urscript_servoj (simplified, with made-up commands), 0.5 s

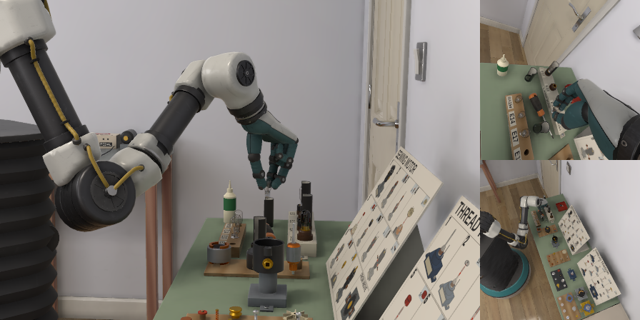R joints 17 20 122 16 -94 11, 484 -300 122, -1 0 -100, 100 -3 -1, 8, tips 15 35 124, 24 59 126, 6 57 126, -10 42 56, -22 41 51. Torso joints 249. Base. Camera -418 -1202 357, 67 73 -15, 74 -68 1
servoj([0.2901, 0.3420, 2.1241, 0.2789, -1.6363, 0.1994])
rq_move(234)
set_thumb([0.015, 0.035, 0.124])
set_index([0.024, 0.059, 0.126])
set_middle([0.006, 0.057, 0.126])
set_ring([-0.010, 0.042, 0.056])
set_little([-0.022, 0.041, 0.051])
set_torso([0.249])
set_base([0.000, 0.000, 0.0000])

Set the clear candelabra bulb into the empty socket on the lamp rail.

servoj([0.6327, 0.4030, 1.6467, 0.7894, -1.6047, -0.5287])
rq_move(255)
set_thumb([0.017, 0.052, 0.118])
set_index([0.022, 0.049, 0.123])
set_middle([0.006, 0.050, 0.121])
set_ring([-0.010, 0.043, 0.056])
set_little([-0.021, 0.041, 0.051])
